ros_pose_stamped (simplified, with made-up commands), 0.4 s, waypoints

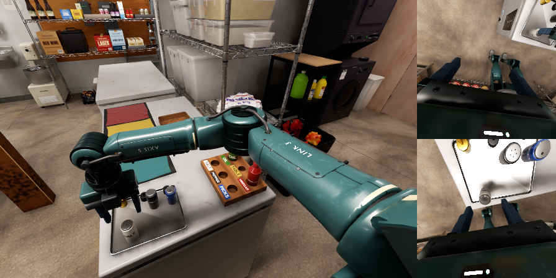R 450 60 971, 0 0 -100, -1 -100 0, 64. L 333 312 1184, 0 -1 -100, 1 -100 1, 110. Base. Head -24 36. Camera 109 -35 1404, 74 -33 -58, -41 -91 0
right_pose: {position: {x: 0.4504, y: 0.0604, z: 0.9711}, orientation: {x: 1.000, y: -0.003, z: 0.001, w: 0.002}}
right_gripper: {position: 0.0643}
left_pose: {position: {x: 0.3333, y: 0.3116, z: 1.1844}, orientation: {x: 1.000, y: 0.005, z: 0.002, w: 0.003}}
left_gripper: {position: 0.1100}
base: {forward: 0.0000, left: 0.0000, turn_left: 0.000}
head: {pan: -0.418, tilt: 0.620}

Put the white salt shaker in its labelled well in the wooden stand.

right_pose: {position: {x: 0.4492, y: 0.0638, z: 0.9452}, orientation: {x: 1.000, y: -0.001, z: 0.001, w: 0.001}}
left_pose: {position: {x: 0.3332, y: 0.3111, z: 1.1844}, orientation: {x: 1.000, y: 0.005, z: 0.002, w: 0.003}}
base: {forward: -0.0001, left: 0.0000, turn_left: 0.000}
